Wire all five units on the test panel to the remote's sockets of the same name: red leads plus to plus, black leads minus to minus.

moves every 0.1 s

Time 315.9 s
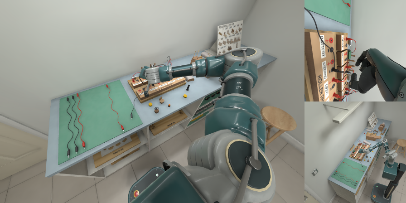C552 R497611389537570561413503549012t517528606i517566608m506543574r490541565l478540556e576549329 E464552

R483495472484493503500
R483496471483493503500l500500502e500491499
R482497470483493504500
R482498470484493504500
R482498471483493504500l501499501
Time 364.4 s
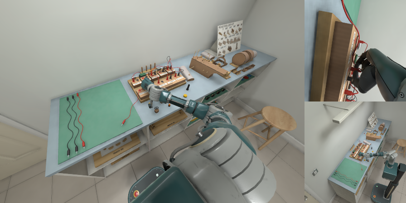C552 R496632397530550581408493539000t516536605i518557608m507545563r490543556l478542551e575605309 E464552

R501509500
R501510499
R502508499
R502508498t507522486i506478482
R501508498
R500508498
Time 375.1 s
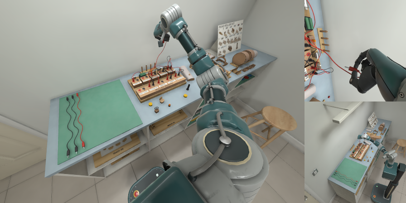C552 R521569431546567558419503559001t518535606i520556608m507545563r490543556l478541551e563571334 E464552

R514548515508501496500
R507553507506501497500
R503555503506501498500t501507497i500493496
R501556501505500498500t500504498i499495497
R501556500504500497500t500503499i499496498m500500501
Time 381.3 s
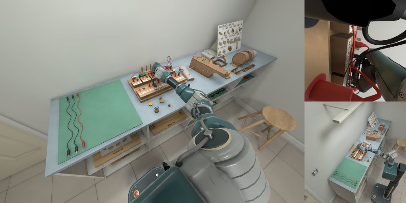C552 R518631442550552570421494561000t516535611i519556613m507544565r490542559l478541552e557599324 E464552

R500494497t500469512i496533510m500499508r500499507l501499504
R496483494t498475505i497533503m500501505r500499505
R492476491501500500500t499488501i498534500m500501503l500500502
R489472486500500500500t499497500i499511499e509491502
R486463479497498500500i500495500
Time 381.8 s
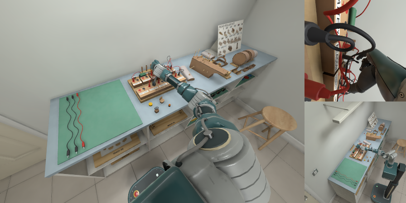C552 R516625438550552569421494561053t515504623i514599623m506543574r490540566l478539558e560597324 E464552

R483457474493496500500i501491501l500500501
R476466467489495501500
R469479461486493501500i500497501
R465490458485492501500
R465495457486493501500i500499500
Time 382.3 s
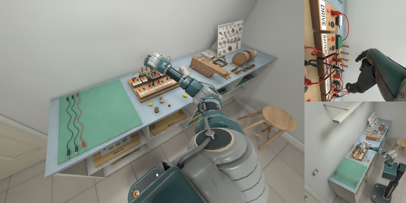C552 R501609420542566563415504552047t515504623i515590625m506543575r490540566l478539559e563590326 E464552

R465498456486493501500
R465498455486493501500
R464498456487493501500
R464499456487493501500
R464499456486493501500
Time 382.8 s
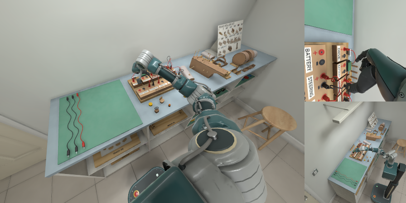C552 R482609396533580550409514539047t515504623i515589624m506543575r490540566l478539559e557592328 E464552

R465498457486493501500
R465498457487493501500
R465498457487494501500
R465499457487494501500
R465499457487493501500
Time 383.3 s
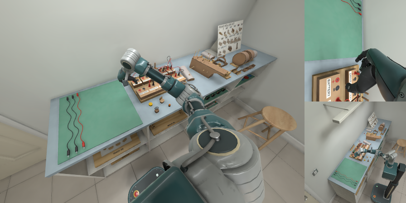C552 R463609373527591533405520523047t515504623i515589624m506543575r490540566l478539559e543594330 E464552

R465499457487493501500
R465499458486493501500
R465500458486493501500
R465499458487493501500
R465499457487493501500
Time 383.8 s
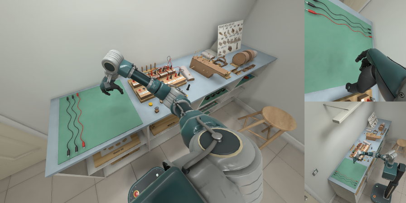C552 R446610352522596515403521507047t515504623i515589624m506543575r490540566l478539559e526597329 E464552

R465500457487493501500
R464500458487494502500
R464499458487494502500
R465499457487493501500
R465500457488493501500e471496492
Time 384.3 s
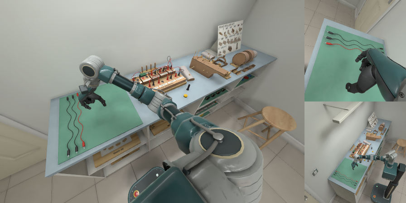C552 R425609327520598491403518487047t515504623i515589624m506543575r490540566l478539559e508599324 E464552

R465501457487493501500e477488498
R465501458487493502500e477488497
R465506459486493502500e473497488
R466513460485493502500
R471526466485492502500
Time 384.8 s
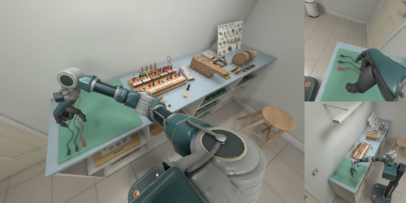C552 R406612304520593470405511470047t515504623i515589624m506543575r490540566l478539559e494596319 E464552

R477538473485492502500
R484546482487493501500
R490547488489494501500e490506487
R495538493492496501500e495499497
R498526497e498497501
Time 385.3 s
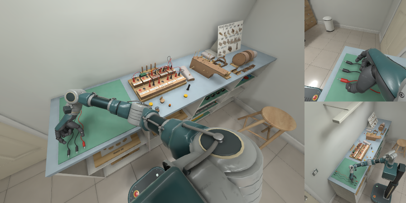C552 R399634294524584452410501457047t515504623i515589624m506543575r490540566l478539559e487600310 E464552

R499513498499500501500e499498501
hold
hold
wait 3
R501500499
hold
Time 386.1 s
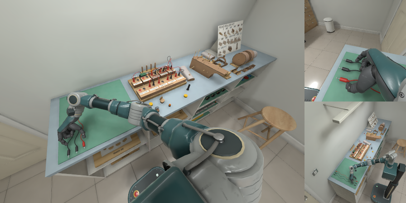C552 R398638294523584451410500457047t515504623i515589624m506543575r490540566l478539559e487600311 E464552

hold
hold
R494500492499500502500e497498498
R487500484498501504500e494497497
R481501477497502506500e492497496
R478501473496502508500e491496496
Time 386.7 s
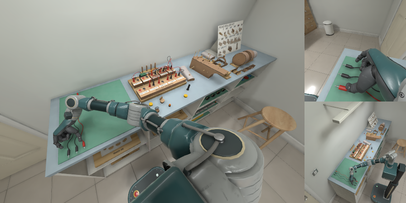C552 R393638288518584448409494458047t515504623i515589624m506543575r490540566l478539559e485599310 E464552

R478502474496502508500e490495495
R481504477497502506500e490495494
R488508485498501504500e492497495
R495512493e494497497
R495510496e493496496
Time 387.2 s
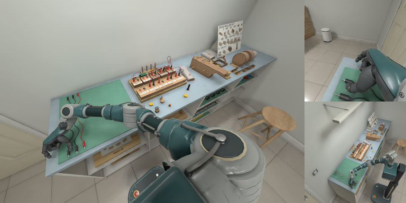C552 R385641279510582444410484461047t515504623i515589624m506543575r490540566l478539559e481597308 E464552

R492505494e489494494
R490502493e487493491
R489501493e486492490
R490498494e489492492
R494494496t498500501e493492498
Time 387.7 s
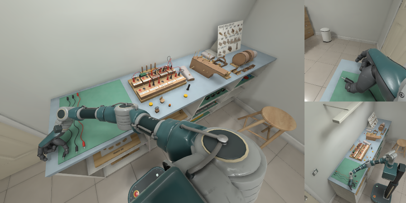C552 R379642276510582444410484461048t516504623i515589624m506543575r490540566l478539559e475593304 E464552

R504489504501500499500e502490510
R515487512502499497500e510488520
R524492519503498496500e514486526
R527496522503497495500e514486524
R528498524503497494500e514488520
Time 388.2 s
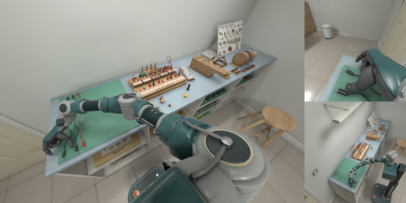C552 R387638284516584448410491458048t514503624i515589624m506543575r490540566l478539559e480587314 E464552

R527498523503497493500e513492515
R523498519503498494500e511495512
R517498514502498496500e508496508
R510499508
hold
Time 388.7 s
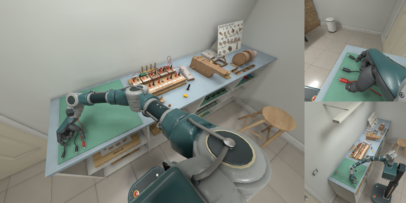C552 R398637293524584452411500454048t514503624i515589624m506543575r490540566l478539559e486584321 E464552

hold
hold
hold
R510501500502499496500
R520502501504497492500
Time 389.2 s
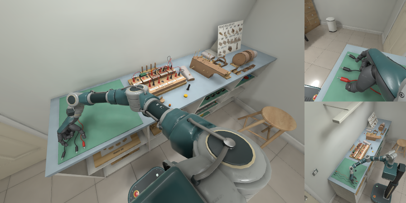C552 R400638294527584453411502454048t514503624i515589624m506543575r490540566l478539559e487583321 E464552

R527502502505495491500
R528503502504495490500
R519508501503497493500
R509511500502498497500
R507510500
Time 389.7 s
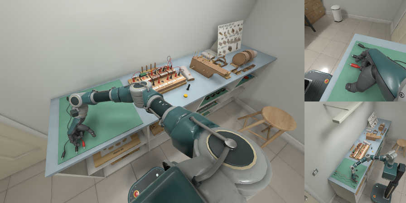C552 R411641295540582460416517449048t514503624i515589624m506543575r490540566l478539559e490582324 E464552

R508507502500500499500e504500502
R511503504
R513502505
R513502506
R512501505
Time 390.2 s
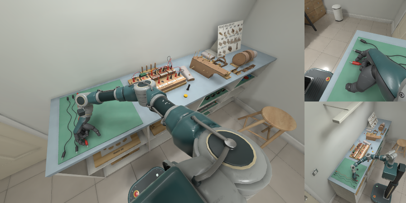C552 R416642298541582460416516449049t514503624i516592624m506543575r490540566l478539559e495582327 E464552

R508494503i499497501
R500488500500500500500i498497501
R485487496499502503500i499499500
R472492491497503506500t501500499
R466496489497503507500
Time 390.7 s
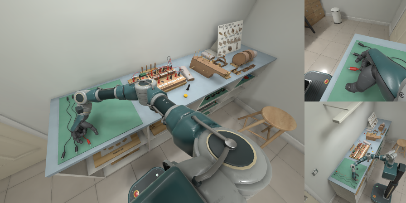C552 R412638297536583457414512450047t515504624i514589625m506543575r490540566l478539559e494582327 E464552

R465498489497504508500e478503486
R470498491497504507500i501501500e482503487
R478498494498503505500
R488499495499501503500
hold
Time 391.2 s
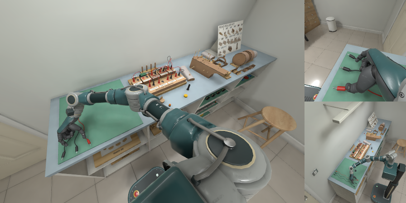C552 R398637293526584452411501454048t515504623i515590625m506543575r490540566l478539559e486583321 E464552

R500500499
hold
Rt500501499i500497496
R501502497t500506493i500492487
R501503494t501512485i501489484
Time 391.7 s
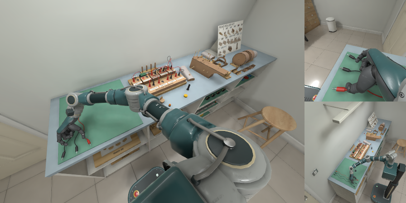C552 R398638293525584452411500454042t516506621i515584619m506543575r490540566l478539559e486584321 E464552

R502504493t500511485i501490488
R502504494t501510490i501490495
R501505494t501510496i501490499
R501504493t501505499i501495500
R501504493t501507500i501496500
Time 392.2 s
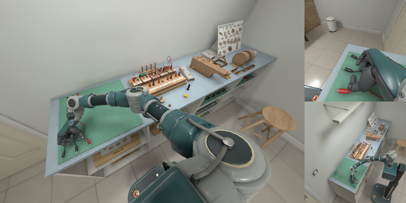C552 R399640290525584452411500454018t517523606i517568607m506543575r490540566l478539559e487585320 E464552

R501504494t500502499i501495498m500500499r500500499l501500500
R501504494t499496500i500498500m500500499r500501500
R501504493t499500500m500501500r500501500
R501504494t500504499i500497499m500500499
R501504494t501513496i502489495m500500497r500500497l500500498
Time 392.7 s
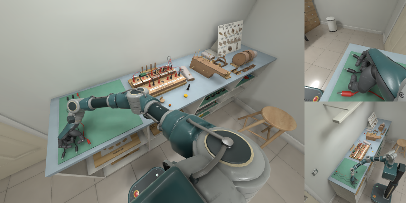C552 R399642288525584452411501454014t517526606i518565607m506544574r490541566l479539559e487587320 E464552

R501505494t501502501i500501501m500500501r500499500l500500501
R501506494t500498502m500500502
R501508495t500496502
R501511496
R501513498
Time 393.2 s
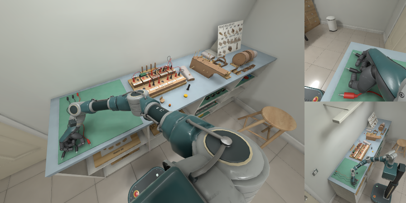C552 R400647285525584452411501454011t517528606i518566608m506543574r490540566l479539560e487589319 E464552

R501512498
R500508499
Rr500501500
Rl500499500
Ri499501501
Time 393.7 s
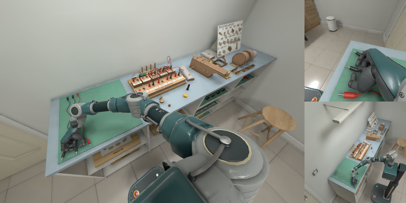C552 R399648286524584452411500454011t518528606i518565607m506543574r490540566l479539560e486591318 E464552

Rt498500501
R501507498500501499500
Rt499504501i500497501
Rt499505501i500496501
hold
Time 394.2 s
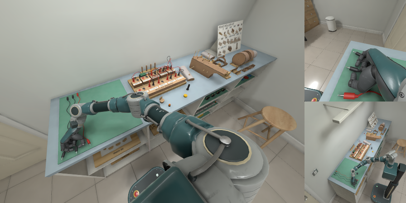C552 R398648285524584452411499455008t519530606i518564607m506543574r490540566l478539560e486591318 E464552

R502507499i500495500
hold
Rt498502500i500496501
Rt498502500i500496501
Rt498503500i500496501
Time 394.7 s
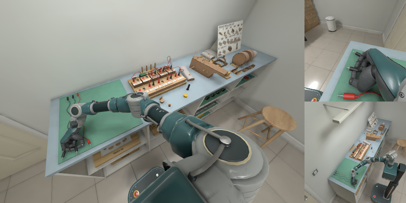C552 R398648285524584452411499455002t519533606i518558607m506543574r490540566l478539560e486591318 E464552

Rt499499500i500500501
Rt499502499i500498499m500500499l500501499
Rt499505498i501495498m500500497r500500497l501501498
Rt499508497i501493497l501501497
Rm500500497r500500497
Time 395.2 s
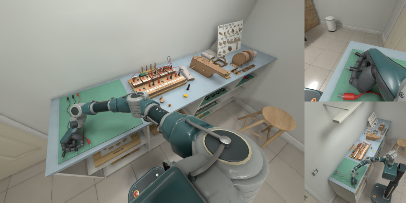C552 R399648285524584452411499455000t519535606i519556607m506544572r490541564l479540558e487591318 E464552

Ri501493497m500500497r500500497l501500498
Rm500500497r500500497l500500498
Rm500500497l500500498
Rm500500497r500500497l500500498
R503505499
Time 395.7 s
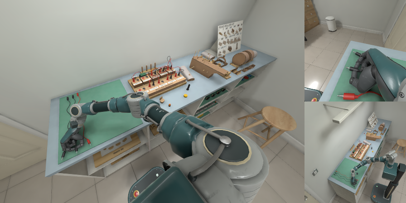C552 R399648285524584452411499455000t519535606i519556607m506544567r490540560l479540555e486591318 E464552

R503502499m500500497r500501497l500501498e499497502
R502497499
R503489498
R502476496503499502500m500501498r500501498l500501498
R503460495508498505500t500504498i501496498
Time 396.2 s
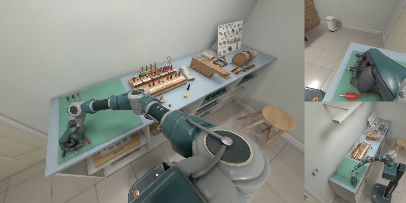C552 R400644285524585453411500454000t518535606i519556607m507544564r490542557l478541552e489587321 E464552

R503448493512498508500t500503499i500497499m500501500r500501499
R504445493514498509500i501496499r500501501l501500501e510460521
R504445492514498509500t500505498i501495498e506456517
R504445492513497509500t500506497r500501500e505456513
R504446492513497509500t501507497i501494497l500500499
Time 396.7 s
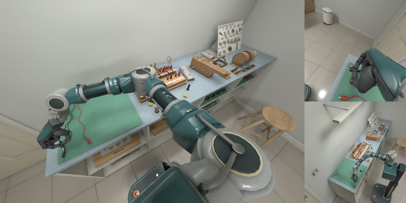C552 R401615282510597477413497450001t517535606i519556608m506545564r490543557l479542552e494566331 E464552

R505446492514498509500t501508496i501493496m500500499
R505446492514498509500
R504446492514497509500e504458501
R503447494514497508500r499500499e503458498
R501448498514498508500e503461496
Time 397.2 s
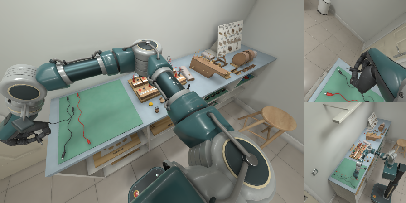C552 R403586280494600503416496446001t518535606i519556608m507545563r490543556l478542551e496543333 E464552

R497451503513498509500t500506497i501494497e503467495
R493457511514497509500t500504498i501496498e505473496
R489465520514497509500t500503498m500500501r500500501l500500501
R484473529514498509500m500500502
R480480537514498509500i500497498r500499501
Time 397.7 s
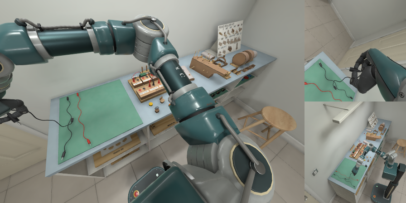C552 R397565290477593527419497441001t518534606i519556608m507545564r490543557l478542551e498530331 E464552

R478484541514498509500
R477487542513497509500t501504498i501496498r500500501l501499501e500500500
R476488542513497509500t501505498l501500500
R476488543514498509500t501506497i501495497m500500499r500501499
R476489543514498509500t500507497i501494497
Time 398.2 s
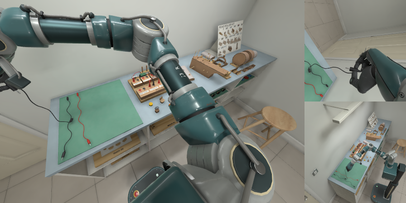C552 R384556314461579547422499437001t518535606i519556608m507545564r490543557l478541552e498530331 E464552

R480490536512498508500i501493497l500500499
R489495518t500508496i501493496m500500499r500500499
Rt501507497e499498499
R500499497t501505498i501496498
Rt500504498i500497498
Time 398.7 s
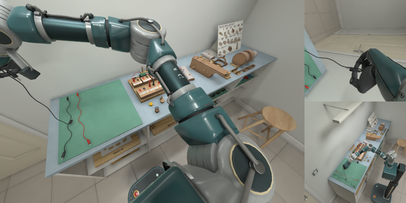C552 R379554324455571554423500436001t518535606i519556608m507545563r490543556l478541551e497531330 E464552

Ri501497498m500500501r500500501l501500501
Rm500500502
hold
R499500497
hold
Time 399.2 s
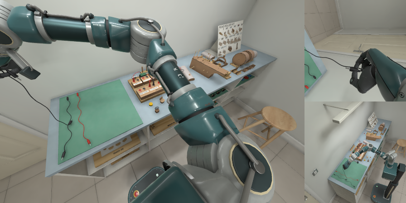C552 R379554324455571554423500436001t518535606i519556608m507545565r490543557l479541552e497531330 E464552

hold
hold
hold
hold
hold
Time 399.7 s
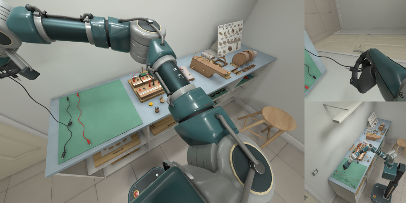C552 R379554324455571554423500436001t518535606i519556608m507545565r490543557l479541552e497531330 E464552

hold
hold
hold
hold
hold
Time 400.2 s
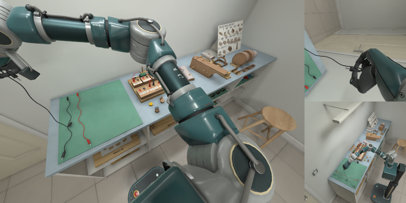C552 R379554324455571554423500436001t518535606i519556608m507545565r490543557l479541552e497531330 E464552

hold
hold
hold
R500488498500498500500
R501477498499496499500
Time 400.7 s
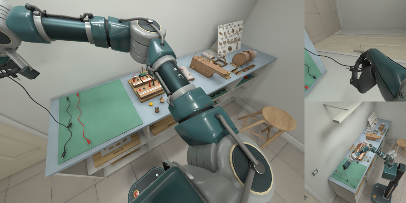C552 R379552324454571554424500435001t518535606i519556608m507545565r490543557l479541552e497531330 E464552

R501472498499495498500
R502474499499495498500
R509481499498495498500
R517487498498495498500
R523484499498495498500
